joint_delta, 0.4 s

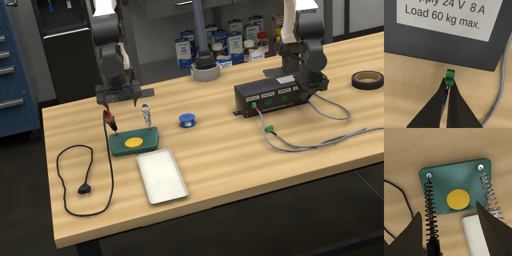R joints 1 23 75 81 90 -2, 397 -298 127, 2 -1 -100, -6 100 -1, 75. L joints 6 24 92 65 90 14, 386 257 49, -1 0 -100, -15 99 0, 9. Camera 1946 -178 849, -88 4 -47, 12 99 -12

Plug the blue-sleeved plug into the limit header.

L500485520498500500495
